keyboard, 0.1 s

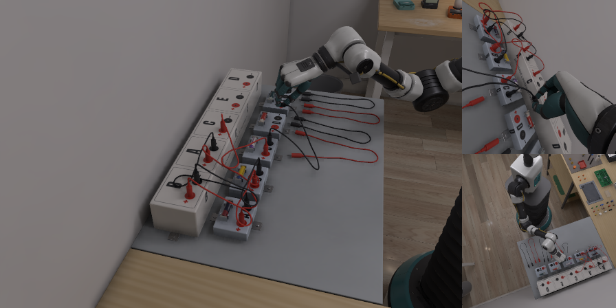R 130 620 993, -38 92 13, -86 -30 -42, 2, tips 15 35 124, 16 59 125, 6 45 63, -10 43 56, -22 42 51. Base. Camera 1576, -1 63 78, 100 2 0

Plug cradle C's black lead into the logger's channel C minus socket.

> a10 r3 w2 k6 e2 x2 thumb 0 1 0
